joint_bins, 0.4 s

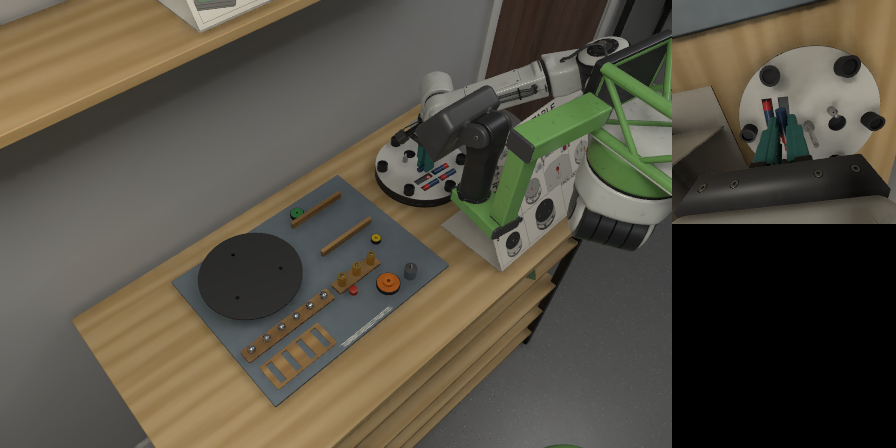R joints 52 93 -114 110 84 -66 139, 832 -66 87, 0 0 -100, 99 16 0, 13. Torso joints 502. Base. Camera 53 664 1120, 55 -32 -77, -52 -85 -1

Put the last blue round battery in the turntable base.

128 128 127 128 129 129 139 0 126 128 128 128
